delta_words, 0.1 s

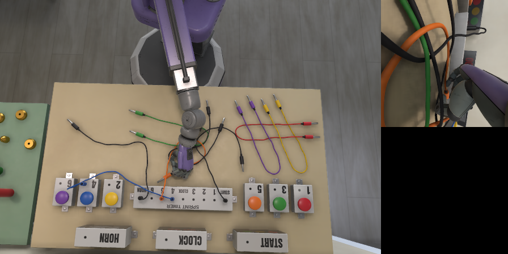R -66 1116 93, -68 66 -33, 44 0 -90, 7, tips 17 29 104, 18 66 105, 6 36 86, -9 31 78, -18 32 70. Base. Camera 1120, 0 97 23, 100 0 0

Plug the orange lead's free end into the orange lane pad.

R left 2 away 5 cw 2 close 1t500501500i500500500m500500500r500499499l500500501
